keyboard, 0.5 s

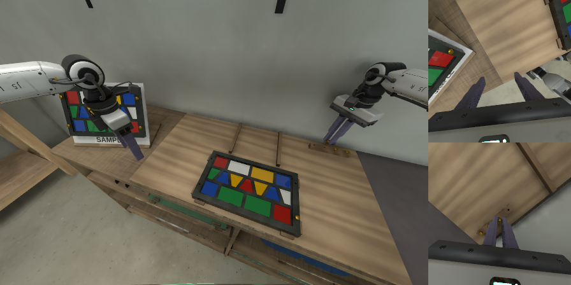R 479 414 421, 0 100 1, -34 -1 94, 12. L -287 376 330, 0 100 0, 76 0 -65, 82. Base. Head 0 46. Camera 499, 0 72 70, 100 0 0

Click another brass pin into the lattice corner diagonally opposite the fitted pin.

R> a113 r8 s14 x12
